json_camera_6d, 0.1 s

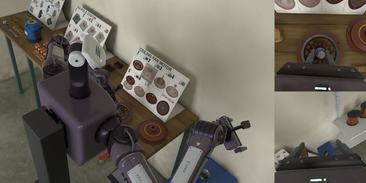R 391 169 1119, 61 14 78, 32 86 -40, 110. L -115 104 1672, 26 51 82, 61 57 -55, 34. Base. Camera 1266, 9 -74 -67
{"right": {"position": [0.391, 0.169, 1.119], "rotation": [0.725, -0.498, -0.475, 0.323, 0.856, -0.404], "gripper": 0.110}, "left": {"position": [-0.115, 0.104, 1.672], "rotation": [0.748, -0.645, 0.158, 0.609, 0.572, -0.549], "gripper": 0.034}, "base": [0.000, 0.000, 0.000]}

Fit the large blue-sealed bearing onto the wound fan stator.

{"right": {"position": [0.391, 0.169, 1.119], "rotation": [0.726, -0.498, -0.475, 0.323, 0.856, -0.404], "gripper": 0.110}, "left": {"position": [-0.115, 0.104, 1.672], "rotation": [0.748, -0.645, 0.157, 0.609, 0.572, -0.549], "gripper": 0.048}, "base": [0.000, 0.000, 0.000]}
